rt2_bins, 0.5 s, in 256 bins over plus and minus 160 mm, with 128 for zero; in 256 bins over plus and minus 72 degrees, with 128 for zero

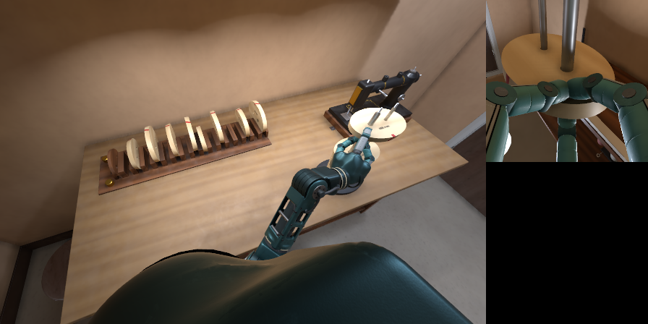R 200 -549 280, 32 -94 12, 83 34 45, 9, tips 0 -6 146, 6 4 148, -22 12 154. Base. Head -36 54. Camera 89 -43 695, 48 -35 -81, -59 -81 0

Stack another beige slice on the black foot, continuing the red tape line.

0 128 128 85 128 128 128 221 128 128 128 128 128 128 128 128 128 128 128 128 128 128
